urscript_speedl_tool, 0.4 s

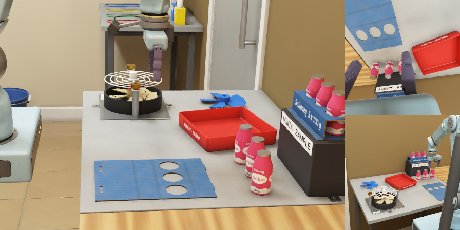R -31 345 1280, 0 100 0, -14 0 99, 72. Base. Camera 572, 1 34 94, 100 -4 0

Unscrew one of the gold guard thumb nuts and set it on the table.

speedl(in_tool([0.000, 0.000, 0.000, 0.00, 0.00, 0.00]), a=5)
rq_move(0)
set_base([0.000, 0.112, 0.001])
